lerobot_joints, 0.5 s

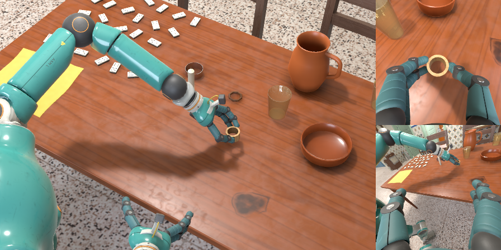R joints 59 44 20 141 95 -84 105, 402 -99 243, 28 90 -34, 90 -37 -24, 126, tips 0 -75 146, 12 74 147, -12 74 147. L joints -44 140 59 94 75 -23 134, 677 256 60, 67 -23 -71, -34 -94 -2, 36, tips 0 26 145, 12 -27 146, -12 -27 147. Torso joints 314. Camera 314 -916 1427, 13 66 -74, 98 -21 -1
{"right_j1.pos": 59.5, "right_j2.pos": 43.6, "right_j3.pos": 19.8, "right_j4.pos": 140.7, "right_j5.pos": 95.3, "right_j6.pos": -84.1, "right_j7.pos": 105.4, "right_grip.pos": 100, "right_thumb_x.pos": 0.0, "right_thumb_y.pos": -74.9, "right_thumb_z.pos": 145.6, "right_index_x.pos": 11.5, "right_index_y.pos": 73.6, "right_index_z.pos": 146.7, "right_middle_x.pos": -11.5, "right_middle_y.pos": 73.6, "right_middle_z.pos": 146.7, "left_j1.pos": -43.6, "left_j2.pos": 139.7, "left_j3.pos": 59.0, "left_j4.pos": 94.1, "left_j5.pos": 75.1, "left_j6.pos": -23.1, "left_j7.pos": 134.0, "left_grip.pos": 29, "left_thumb_x.pos": 0.0, "left_thumb_y.pos": 26.0, "left_thumb_z.pos": 145.1, "left_index_x.pos": 11.5, "left_index_y.pos": -26.9, "left_index_z.pos": 146.5, "left_middle_x.pos": -11.5, "left_middle_y.pos": -27.3, "left_middle_z.pos": 146.5, "t1.pos": 314.2}

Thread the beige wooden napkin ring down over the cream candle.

{"right_j1.pos": 59.6, "right_j2.pos": 43.7, "right_j3.pos": 19.9, "right_j4.pos": 140.7, "right_j5.pos": 95.4, "right_j6.pos": -84.2, "right_j7.pos": 105.6, "right_grip.pos": 100, "right_thumb_x.pos": 0.0, "right_thumb_y.pos": -74.9, "right_thumb_z.pos": 145.6, "right_index_x.pos": 11.5, "right_index_y.pos": 73.6, "right_index_z.pos": 146.8, "right_middle_x.pos": -11.5, "right_middle_y.pos": 73.6, "right_middle_z.pos": 146.8, "left_j1.pos": -33.5, "left_j2.pos": 123.3, "left_j3.pos": 60.9, "left_j4.pos": 102.0, "left_j5.pos": 80.0, "left_j6.pos": -37.8, "left_j7.pos": 129.2, "left_grip.pos": 17, "left_thumb_x.pos": 0.0, "left_thumb_y.pos": 21.7, "left_thumb_z.pos": 144.1, "left_index_x.pos": 11.5, "left_index_y.pos": -23.4, "left_index_z.pos": 145.6, "left_middle_x.pos": -11.5, "left_middle_y.pos": -23.8, "left_middle_z.pos": 145.5, "t1.pos": 313.6}
